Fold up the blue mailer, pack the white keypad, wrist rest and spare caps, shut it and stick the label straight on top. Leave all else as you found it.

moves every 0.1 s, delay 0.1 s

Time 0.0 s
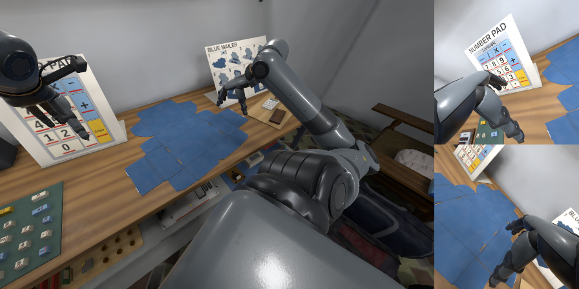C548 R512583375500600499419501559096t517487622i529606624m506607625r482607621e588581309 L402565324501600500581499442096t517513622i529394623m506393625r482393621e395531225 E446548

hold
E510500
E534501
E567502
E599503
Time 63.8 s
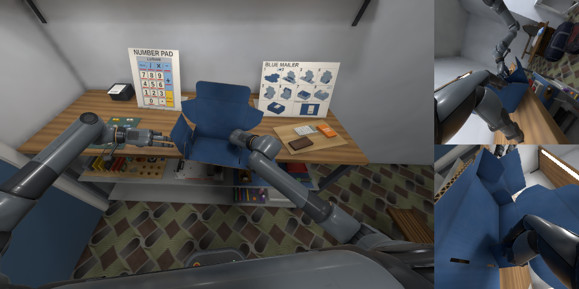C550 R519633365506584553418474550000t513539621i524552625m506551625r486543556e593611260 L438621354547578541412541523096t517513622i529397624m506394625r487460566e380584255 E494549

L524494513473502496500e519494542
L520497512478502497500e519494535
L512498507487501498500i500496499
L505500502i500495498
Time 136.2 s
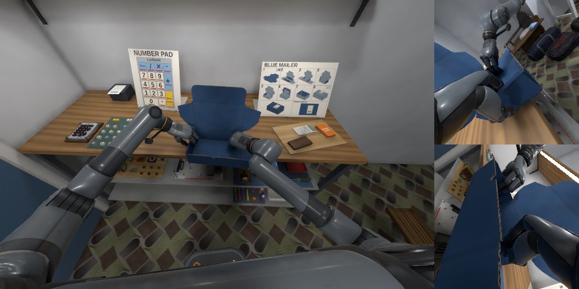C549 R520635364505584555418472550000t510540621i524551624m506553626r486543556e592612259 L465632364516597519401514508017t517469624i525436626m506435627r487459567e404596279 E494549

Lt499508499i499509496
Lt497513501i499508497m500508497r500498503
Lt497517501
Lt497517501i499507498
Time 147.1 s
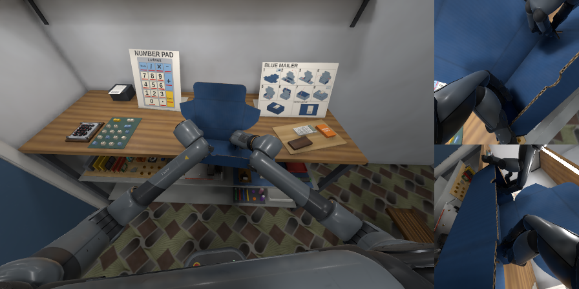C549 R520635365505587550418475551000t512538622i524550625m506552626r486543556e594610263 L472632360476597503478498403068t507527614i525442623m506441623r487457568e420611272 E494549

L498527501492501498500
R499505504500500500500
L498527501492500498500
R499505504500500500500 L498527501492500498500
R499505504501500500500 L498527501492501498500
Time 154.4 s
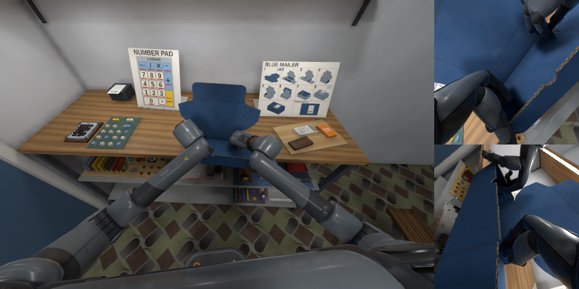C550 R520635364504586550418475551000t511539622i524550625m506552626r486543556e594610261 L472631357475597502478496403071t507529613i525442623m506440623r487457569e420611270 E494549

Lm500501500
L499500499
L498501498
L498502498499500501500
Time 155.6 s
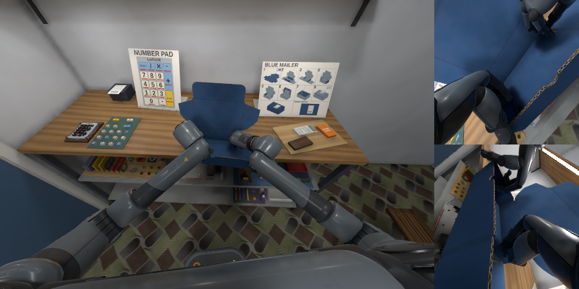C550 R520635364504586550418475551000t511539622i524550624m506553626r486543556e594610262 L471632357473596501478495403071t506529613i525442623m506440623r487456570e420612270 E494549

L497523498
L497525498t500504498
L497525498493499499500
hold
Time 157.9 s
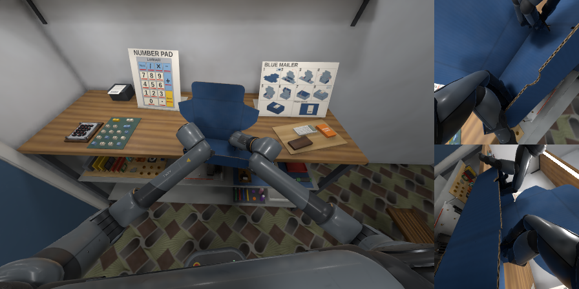C550 R519635364505585552417474550000t511539621i524550624m506553626r486543556e593611260 L471636356471596498477491403069t505527614i525442623m506441623r487457569e420612271 E494549

hold
hold
R499504502 L496508501
R499506502 L497506501500499500500
R499507501 L498503502
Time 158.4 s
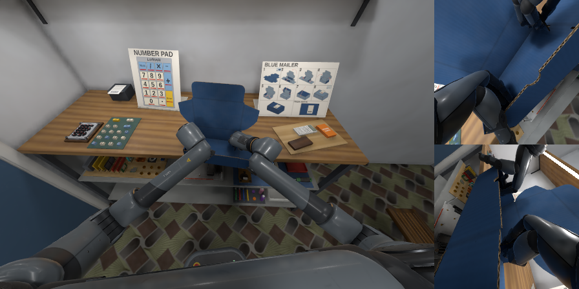C550 R519635364504585552417474550000t511539621i524550624m506553626r486543556e593611260 L471636355470595497477490403068t506526614i525442623m506441623r487457570e420612271 E494549

R500509501500501500500 L499500502500500499500
R500509501 L499497502t501504497
R501509501500500499500 L500494503t500505497
R501511501 L500493504
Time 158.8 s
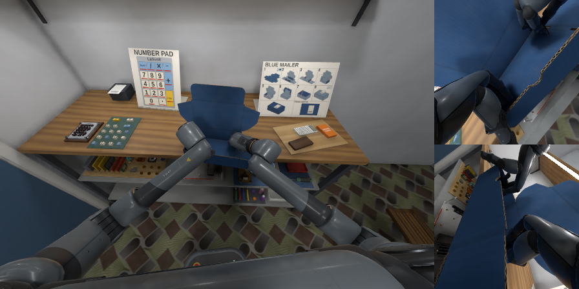C550 R519636363505584553418473550000t511539621i524550624m506553626r486543556e593612259 L472635355471596498476490403069t507527614i525442623m506441623r487457570e421612271 E494549

R501511501 L501493504
R501511501 L501494505t500501499
L500494505t501500500
L499497504501500499500t500499500
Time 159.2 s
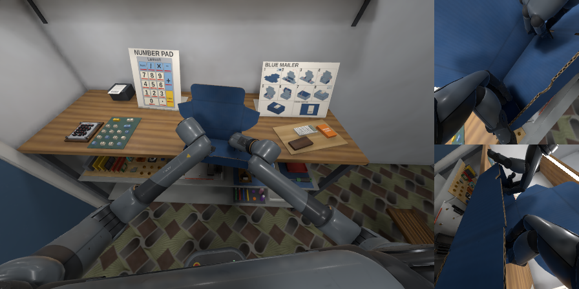C550 R519636364505584554417473549000t511539621i524550625m506553626r486543556e593612259 L472631357471596498477491403072t506530612i525442623m506441623r487457570e422611273 E494549

L499499503t500499501
hold
R500501502500500500500 L500501502
hold
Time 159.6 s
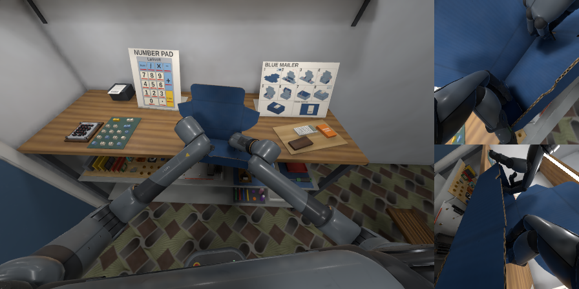C550 R519636364505584554417473549000t511539621i524550625m506553626r486543556e593612259 L472630357472596499477492403070t507528613i525442623m506441623r487457570e421611273 E494549

hold
L500501500
hold
L500501500
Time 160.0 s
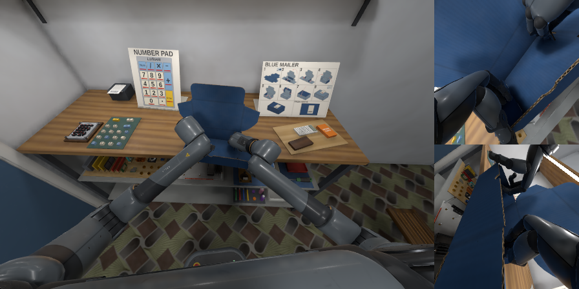C550 R519636363505584555417472549000t511539621i524550625m506553626r486543556e593612258 L472630357472596499477492403069t507528614i525442623m506441623r487457570e421610272 E494549

R501504501 L499501500500500499500
R502509500498500500500 L495501501502501496500
R502513500 L492501503503502494500
R502514501498501499500 L493502503
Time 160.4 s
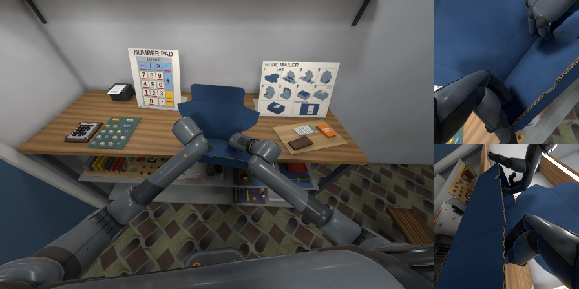C550 R519636364504584554417472549000t511539621i524550625m506553626r486543556e593612258 L471631357476597501475495403069t507528614i525442623m506441623r487457570e420611271 E494549

L495502504
R502513501t509525489i499485492m500482489 L496503504500500500500
hold
L497503503
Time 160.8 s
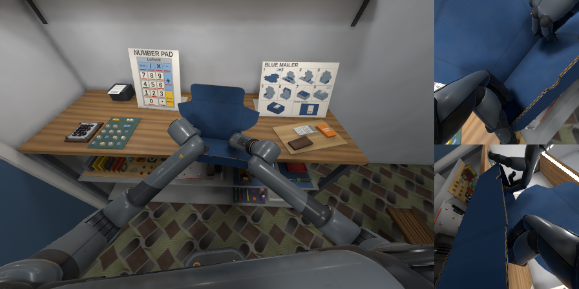C550 R519637364505584555418472549000t510540621i524550624m506553626r486543556e592612259 L469631358478597502474497403069t507528614i525442623m506442622r487457570e419612270 E494549

hold
hold
L497502502t500499500
Lt501494504
Lt501493504
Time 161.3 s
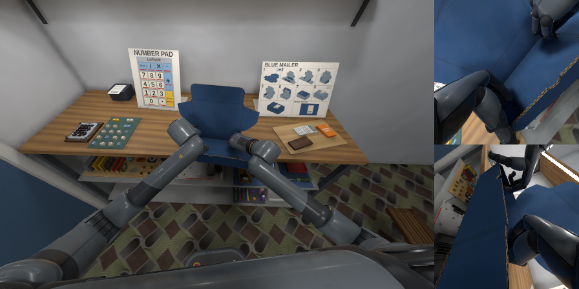C550 R519637364505584555418472549000t511540621i524550624m506553626r486543556e592612259 L469631358478598503474497403069t507528613i525442623m506442622r487457570e418612270 E494549

Lt501488506
Lt501490504
Lt501490504
L499503503t501493503
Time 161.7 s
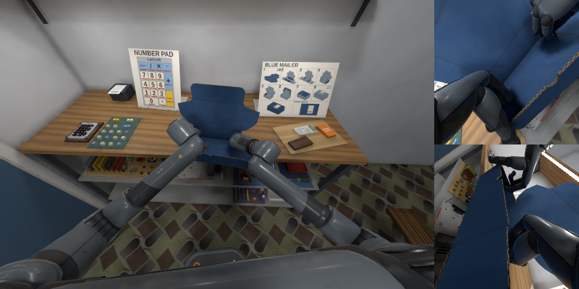C550 R519637364505584555418472549000t511540621i524550624m506553626r486543556e592612259 L469631358478597503474497403059t508517619i525442623m506440623r487457570e418612270 E494549

Lt501499500
Lt500503498
hold
hold
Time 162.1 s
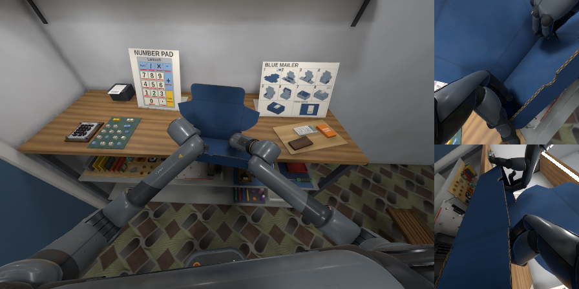C550 R519637364505584555418472549000t511540621i524550624m506553626r486543556e592612259 L469631358478597502474496403062t507520617i525442623m506440623r487457570e419611270 E494549

hold
L498503503
hold
L497503504
hold
L497504504
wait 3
L497504503
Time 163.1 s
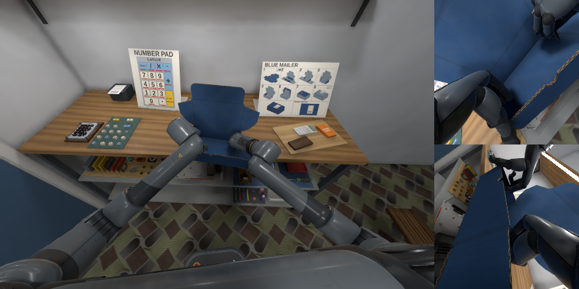C549 R519637364505584555418472549000t511540621i524550624m506553626r486543556e592612259 L469631359478597502474497403063t508521617i525442623m506441623r487457570e418611270 E494549

L497505503
hold
L496506503
L496507504
L496507504
hold
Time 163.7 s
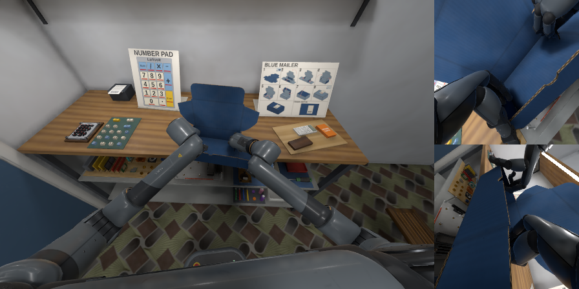C549 R519637364505584555418472549000t511540621i524550624m506554626r486543556e592612259 L468631359478597503474497403063t508521616i525442623m506441622r487457570e418611270 E494549

hold
L496507503
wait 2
L496508504
hold
R500511502 L496509504499500500500
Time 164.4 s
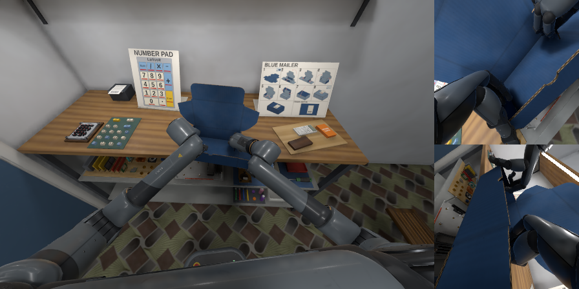C549 R519637364505584555418472549000t511540621i524550624m506554626r486543556e592612259 L468631359478597503474497403063t508522616i525442623m506441622r487457570e418611270 E494549

R500509503496500500500 L496510504
R500507503 L496511504
R500506503 L496511504498500501500
R501504504498501500500 L496511503
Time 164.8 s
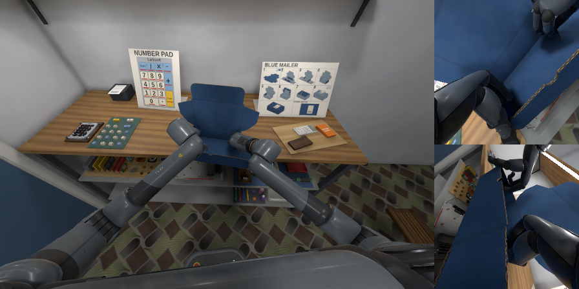C549 R519637364504585553417473550000t511540621i524550624m506553626r486543556e593612260 L468631360478597503474497403064t507522616i525442623m506442622r487457570e418611270 E494549

R501502504
R500501504 Lt501498501
R500501504
L496511502498499500500m500498501
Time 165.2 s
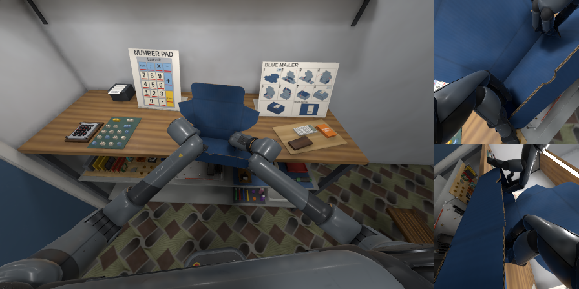C549 R519636364505585552418474550000t511539621i524550624m506553626r486543556e593611260 L468631360477597503474496404062t507521616i525442623m506442622r487457569e418611270 E494549

R500502503499500500500
hold
hold
L496511501497500500500
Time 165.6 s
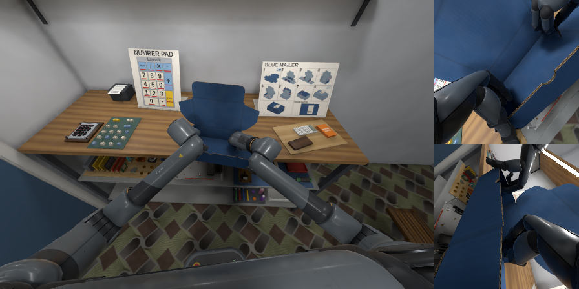C550 R519636364504586552418474550000t511539621i524550624m506553626r486543556e593611261 L468632360477597503474497403062t507521616i525442623m506442622r487457569e418611270 E494549

L496513501
L496515500
L496516500496500500500
L496518499495500500500
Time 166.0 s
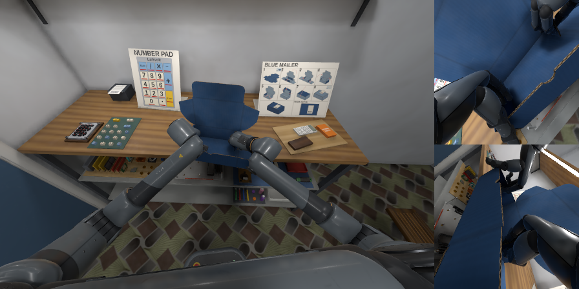C549 R519636364504585552418474550000t511539621i524550624m506553626r486543556e593611261 L468632360477597503474497403062t507521616i525442623m506442622r487457569e418612270 E494549

L496519499495499500500
L496521498494499500500t501500501
L496523498
L495525497493500500500t500501500
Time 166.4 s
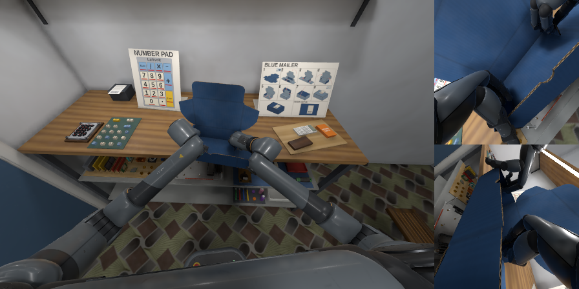C549 R519636364504585552418474550000t511539621i524550624m506554626r486543556e593611261 L468632360476597503474496403062t508520617i525442623m506441622r487457570e418611270 E494549

L495526497
hold
hold
hold
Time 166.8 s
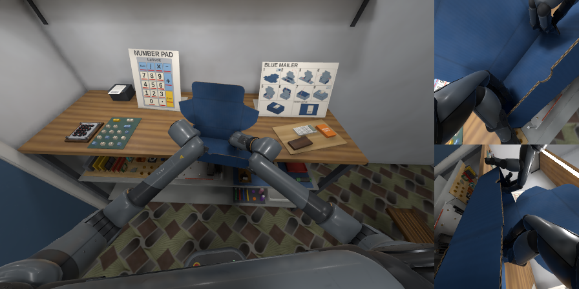C549 R519636364504585552418474550000t511539621i524550624m506554626r486543556e593611261 L468632360475597504474497404063t508521617i525442623m506441623r487456570e418612270 E494549

Rt508525489i499486494m500481490
L499503504499500500500
hold
hold
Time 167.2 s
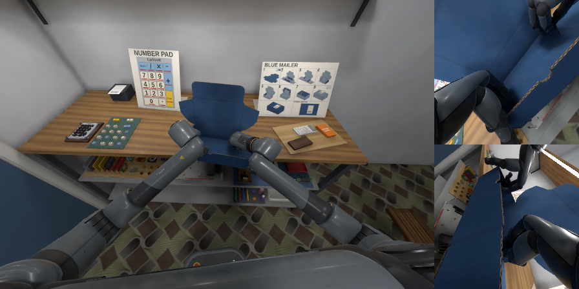C549 R519636364504585552418474550000t511539621i524550624m506553626r486543556e593611261 L468632359474597505474498404063t508521617i525442623m506440623r487457570e418612270 E494549

hold
hold
L499503500
R500502502500499500500
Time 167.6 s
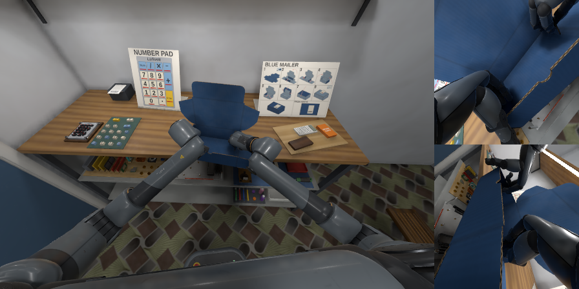C550 R519636364504586552418474551000t511539621i524550624m506553626r486543556e593611260 L468632360475597504474497404063t508521617i525442623m506440623r487457570e418611270 E494549

R500502504500498500500 L500503499499498499500
R501502507500497500500 L500504499499496500500
R501502509499496500500 L501504499499495500500
R501502510499495500500 L501504499499494500500
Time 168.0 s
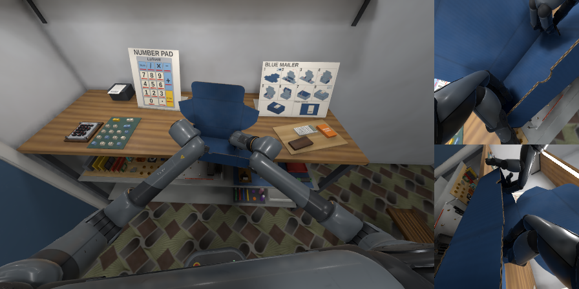C550 R519636365503585552416474548000t511539621i524550624m506553626r486543556e594610262 L469632359475597503476497403063t508521617i525442623m506440623r487457570e419612270 E494549

R500502509500494500500 L501505499499494500500
R501502509500495500500 L501505498499495500500m500501500
R501502508500496500500 L501505498499496500500
R500501507500496500500 L501506498499496499500
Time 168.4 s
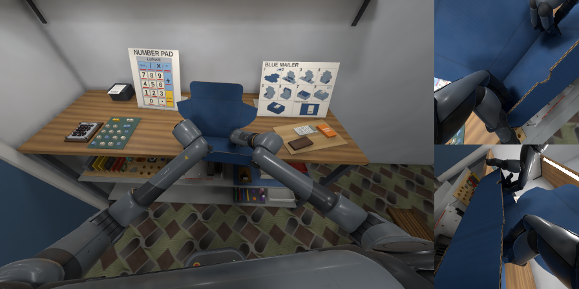C550 R519636368499586552413474542000t511539621i524550624m506553626r486543556e597605266 L469632359475597502484497401064t508521617i525442623m506440623r487457570e421612270 E494549

R500501505
hold
Rt507526488
hold
Rt504517494i499491496m500488494 L501504499t509482506i502480501m500481501r500503496
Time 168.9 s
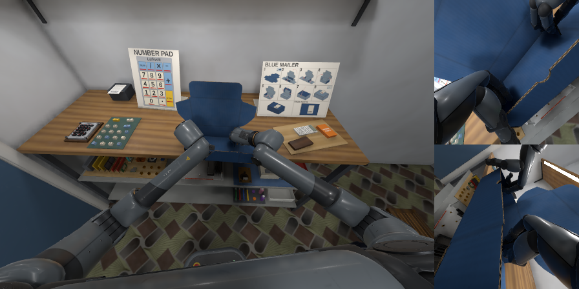C550 R519636370497585552411474538000t511539621i524550624m506553626r486543556e599603269 L469632359475597501487498401063t508521617i525442623m506440623r487456570e422612270 E494549

Rt501504499i500498499m500497499 L503500498t509476506
Rt500499500i500501500m500501500 L505494497t507476505i501484501r500503497
Rt501499500i500502500m500501500 L507483498t502484501
Rt501498500i500502500m500502500 L508475501500501500500t501488500
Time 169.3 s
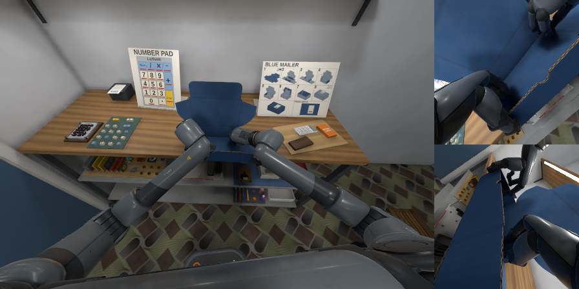C550 R520636370497585552411474538000t510537622i524552625m506555627r486543556e599603268 L471630357475597500487497401058t516497624i526422624m506422624r487459567e423612270 E494549

R500501500t501498500i500502500 L509475502499504498500t500498500i500503500m500503500
Rt502493500i501510500m500509499r500499502 L508479504498510496500t501487500i499511499m500510498r500500498
Rt503487501i501511499m500514498r500499505 L507486510496518492500t501477497i499512498m500511497r500500497
R499499499499501500500t504483501i502516500m500515498r500498508 L505492516495523489500t500498500i500496500m500496501r500500499
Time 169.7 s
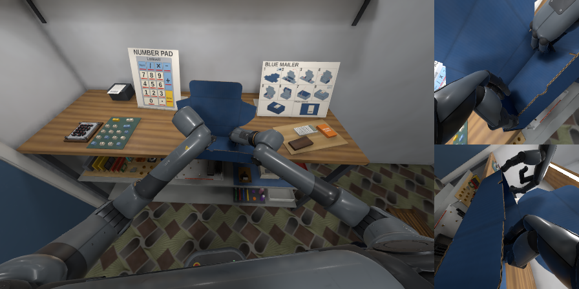C550 R520636370497586552411474539010t512532622i524558624m506560626r487542557e599603268 L475620359479598500476495403040t517485624i526429624m506428623r487460566e424610274 E494549

R500495497497503500500t503482501i502518500m500516499r500498507 L505494520495525488500t499505500r500500502
R501489493496505500500t502481501i502520501m500516500r500499505 L505495520495526487500i501491501m500492502
R503482489495507500500t501481501i502519501m500517500 L505496517495526487500t500503500
R505476486493506501500t501484501i502518500m500517500 L508503512496523488500
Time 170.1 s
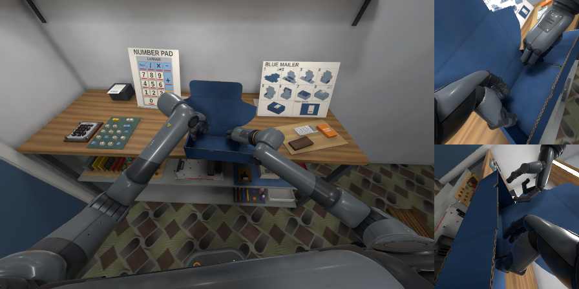C550 R520633367500588548414476545055t516510624i527580625m506581625r487540566e599604268 L478618367497600497441496419046t516485623i526422624m506422625r487460567e423606279 E494549

R511469485489504502500t501483499i501515500m500518500r500500501 L515523505498514493500
R518466486485501503500t501486498i502516499m500518500 L519541500500506497500
R525468489484498505500i501511499 L515545498
R525473492486497505500i501506499e519474502 L508540499
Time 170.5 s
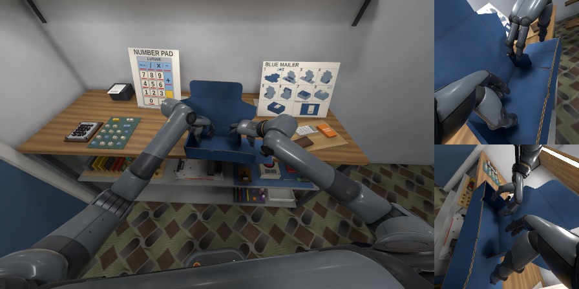C550 R526620361499595532417481552096t517490623i529603624m506604625r487540567e604598269 L484629369505600494427499432047t517485623i526422625m506422625r487460567e425605281 E494549

R514484495492498503500 L503530499
R503494498497499501500 L500521499
R500499500i500501500 L498516499
R500500501 L498515499
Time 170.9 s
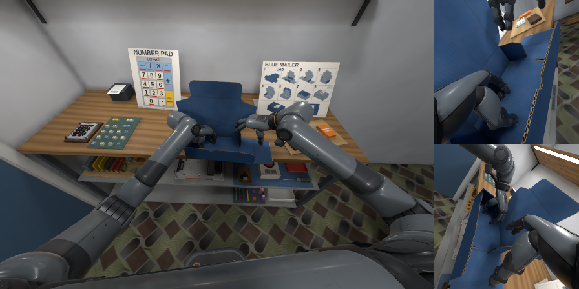C550 R531615359494597522416483552096t517487622i529606624m506607625r487540567e609591269 L486640369506600495427501432046t517485623i526422625m506423624r487460567e427608278 E494549

L498515499m500499501
Lm500499501
Lt500500501
hold
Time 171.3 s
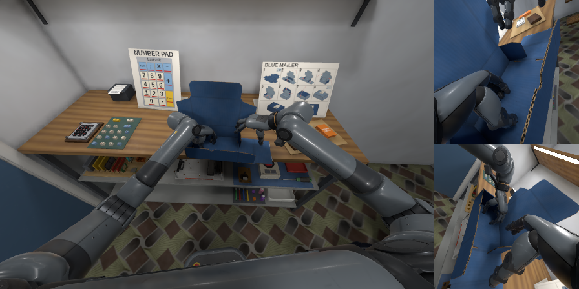C550 R531615359494597522416483552096t517487622i529605624m506607625r487540567e609591270 L486641370505600496427501432046t517485623i526422625m506423624r487460567e427608278 E494549

Lm500498502
hold
Lm500498502
R500500503 Lm500497502
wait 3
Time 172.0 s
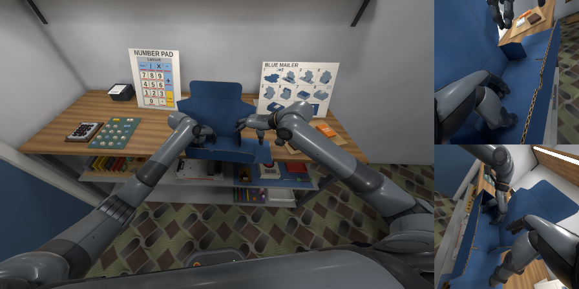C550 R531614359494597522416483552096t517487622i529605624m506607625r487540567e609591270 L486640370505600496427501432046t517485624i526422625m506423624r487460567e427608279 E494549

Lm500496502
hold
hold
hold
Lm500495502
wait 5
Lm500494502
Lm500494503
hold
hold
hold
hold
Lm500493502
hold
hold
hold
Lt500501500
Lm500493502
hold
hold
R511504489497495500500 Lm500492502
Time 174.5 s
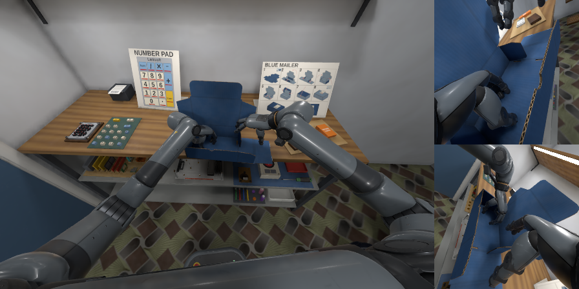C549 R531614359494597522416483552096t517487622i529605624m506607625r487540567e609591270 L486640370506600496427501432046t517485623i526422625m506422624r487460567e427608278 E494549

R522508475494490500500
R530511465491486500500 Lm500492503
R532514460489484501500e515486471 Lt500502501
R526519456491488502500
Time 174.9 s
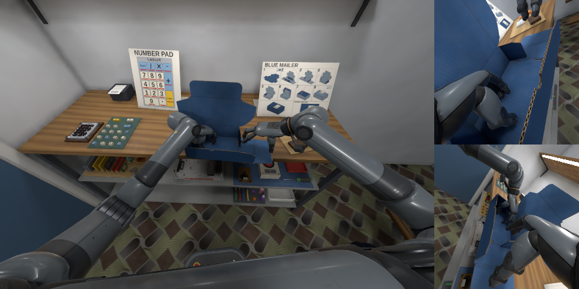C549 R541617347491599512409487539096t517487622i529605624m506607625r487540567e615586262 L486640370506600496427501432046t517484623i526422625m506422624r487460567e427608279 E494549

R518524455494495502500
R511530466496500502500
R504534482498503501500 Lm500491502
R502535498 Lm500491502
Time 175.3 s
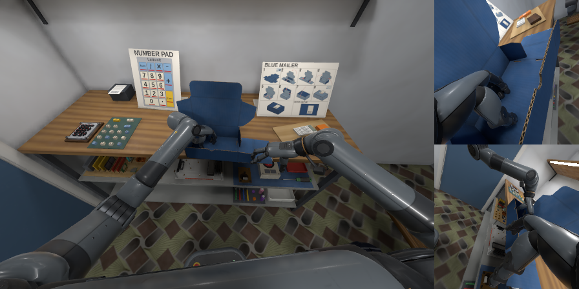C549 R548628330487599505407486535096t517487622i529605624m506607625r487540567e618584245 L486640370506600496427501432045t517484624i526422625m506422625r487460567e427608279 E494549

R502531509499500500500
R506518521499498499500
R510505530499497498500 Lt501503499
R507498538499496497500
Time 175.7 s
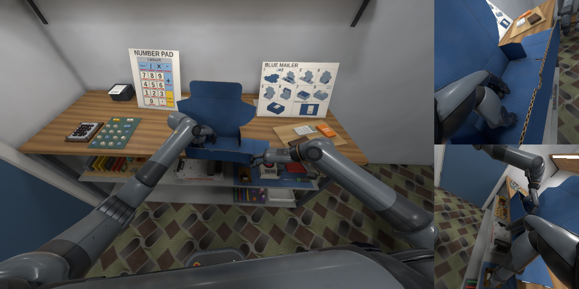C549 R550637334488599504407487534096t517487622i529605624m506607625r487540567e616588245 L486640370505600496427501432045t517484624i526422625m506422625r487460567e427608279 E494549

R499497543498494496500
R489497544498493496500 Lt501503501
R480497540499493497500
R472498532500493498500m500500499
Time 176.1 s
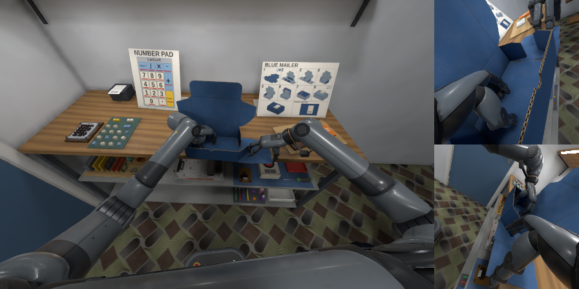C549 R548636351493600501403493525096t517487622i529605624m506607625r487540567e612589264 L486640370506600496427502432046t517485623i526422625m506422624r487460567e427609278 E494549

R466500524500492498500 Lm500490503
R463501515500492499500
R463501507500492500500
R467502497500493500500
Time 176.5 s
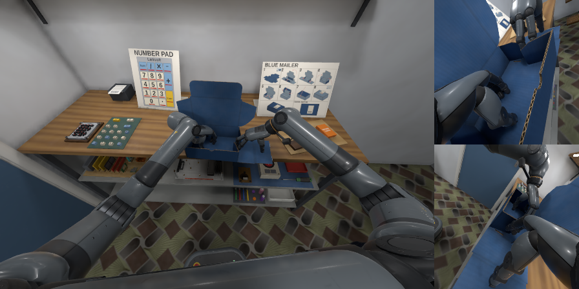C550 R533635358495600500401495513096t517487622i529604624m506606624r487540567e603592280 L486640370506600496427501432046t517485623i526422625m506422624r487460567e427608278 E494549

R473503490500494500500
R480503488500495500500i500504499
R487502492500496501500
R501502506500500501500i500504499 Lt500504501
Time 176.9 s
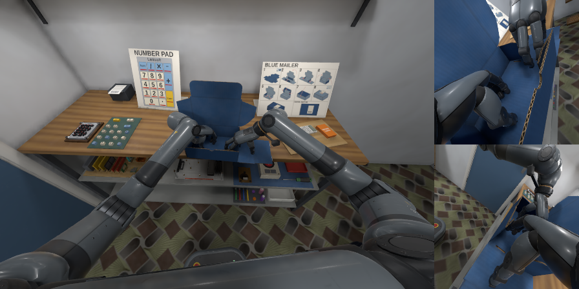C549 R523636354495600500400495504096t517487622i529605624m506607624r487540567e598594284 L486640370506600496427501432046t517484624i526422625m506422624r487460567e427608278 E494549

R513499517500504501500
R524489512504508502500 Lm500489503
R530478498508510503500
R531469483512511505500 Lt500504500
